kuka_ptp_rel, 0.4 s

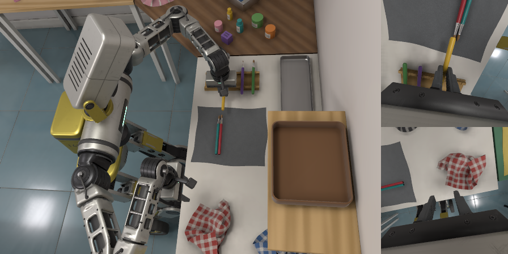R joints 99 64 -82 143 91 -94 80, 316 -201 161, 26 0 -97, 0 -100 0, 45. L joints 74 56 -74 114 82 -96 -34, 404 231 70, 0 0 -100, -100 1 0, 10. Torso joints 325. Base. Camera 549 -502 1222, -20 44 -88, 98 10 -17

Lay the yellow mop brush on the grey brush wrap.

L: PTP_REL {A1 0.12, A2 -10.86, A3 -0.96, A4 2.62, A5 -1.39, A6 -2.33, A7 12.99}
L: GRIP(7.8)
